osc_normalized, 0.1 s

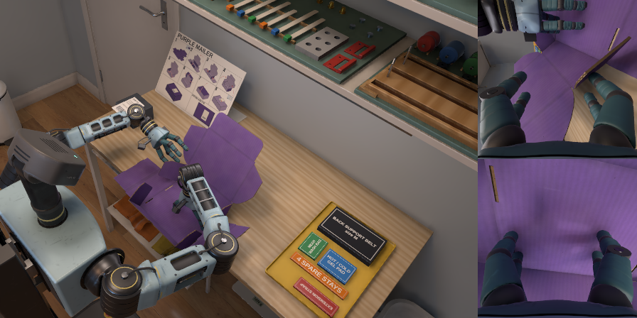R 475 -24 795, 0 0 -100, -16 99 0, 112, tips 18 -66 131, 19 66 131, -19 66 131, -19 -66 131. L 565 152 894, 12 -90 -41, -5 41 -91, 90, tips 18 53 131, 19 -53 131, -19 -53 131, -19 53 131. Base. Camera -108 -674 2031, 54 43 -73, 69 -72 8

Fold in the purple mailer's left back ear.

[0.000, 0.000, 0.000, 0.000, 0.000, 0.000, -0.81, 0.000, 0.000, 0.000, 0.000, 0.000, 0.000, 0.000, 0.000, 0.000, 0.000, 0.000, 0.000, -0.072, -0.059, -0.012, -0.018, -0.001, -0.051, -0.61, 0.000, 0.000, 0.000, 0.000, 0.000, 0.000, 0.000, 0.000, 0.000, 0.000, 0.000, 0.000, 0.000, 0.000, 0.000]
